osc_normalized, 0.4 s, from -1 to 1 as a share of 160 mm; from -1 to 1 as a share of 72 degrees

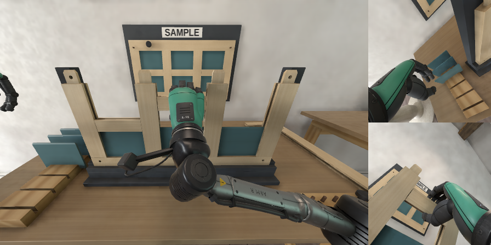R 602 13 1037, 97 1 -24, 24 6 97, 34, tips 14 20 124, 21 70 125, 4 70 125, -13 70 122, -27 68 109. L 575 503 1031, -9 3 -100, -100 4 9, 18, tips 15 -30 124, 24 -63 125, 7 -63 126, -10 -40 66, -21 -39 60. Base. Head 0 4. Camera 260 0 1135, 91 0 -42, 0 -100 0

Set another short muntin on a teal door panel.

[-0.007, 0.005, -0.254, 0.001, 0.059, 0.001, 0.57, 0.005, -0.030, 0.005, 0.001, 0.014, 0.006, -0.001, 0.006, 0.006, 0.000, 0.015, 0.005, 0.000, 0.000, 0.000, 0.000, 0.000, 0.000, 0.000, 0.000, 0.000, 0.62, 0.000, 0.000, 0.000, 0.000, 0.000, 0.000, 0.000, 0.000, 0.000, 0.000, 0.000, 0.000, 0.000, 0.000, 0.000, 0.000, 0.000, 0.000, 0.000, 0.000]
